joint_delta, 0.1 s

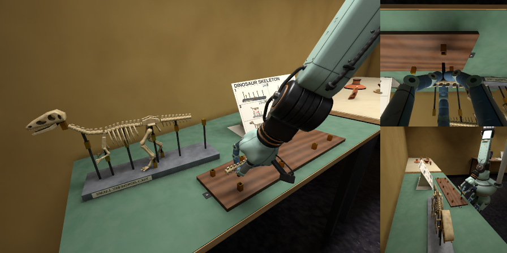R joints -46 18 130 -86 27 64, 376 268 91, 53 1 -85, 42 87 27, 9, tips 0 -11 145, 9 4 145, -13 8 146. Torso joints 284. Base. Camera 70 576 408, 82 -41 -39, -48 -87 -9

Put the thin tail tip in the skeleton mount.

R528477461608496358491t500504499i496503499m509492494
